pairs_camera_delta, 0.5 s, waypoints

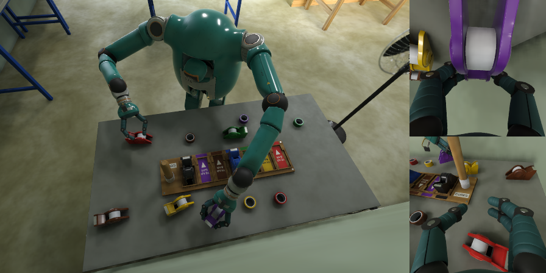R -304 -8 848, 36 93 5, -90 37 -23, 37, tips 0 -27 145, 12 26 147, -12 26 146. L 25 332 738, -46 81 37, 76 57 -31, 38, tips 0 28 145, 12 -28 146, -12 -28 146. Base. Camera 879, 3 -50 -87

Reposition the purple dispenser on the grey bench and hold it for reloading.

R: position x=+0 y=+0 z=+0 grip=-1 thumb thumb_x=+0 thumb_y=+0 thumb_z=+0 index index_x=+0 index_y=+0 index_z=+0 middle middle_x=+0 middle_y=+0 middle_z=+0 | L: position x=+18 y=-116 z=-54 rotation rx=+0.7 ry=+4.4 rz=+6.4 grip=-15 thumb thumb_x=+0 thumb_y=-24 thumb_z=-9 index index_x=+0 index_y=+18 index_z=-6 middle middle_x=+0 middle_y=+20 middle_z=-6 | base forward=+0 left=+0 turn_left=+0.0
